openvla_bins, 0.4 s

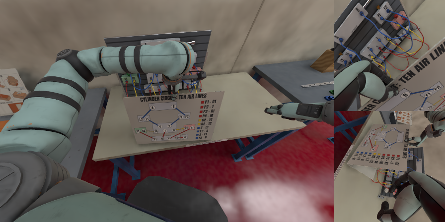R 381 13 388, 27 13 95, -90 -33 30, 13, tips 14 21 91, 14 57 92, 6 36 62. L 27 -57 465, 5 76 64, 16 63 -76, 0, tips 13 -32 104, 18 -42 105, 3 -44 105. Base. Head 17 46. Camera 616, -2 -64 -77

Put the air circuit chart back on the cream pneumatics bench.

128 128 128 128 128 128 40 128 128 128 128 128 128 128 128 128 127 131 141 127 119 116 0 128 128 128 128 127 129 128 128 128 128 128 128 128 128
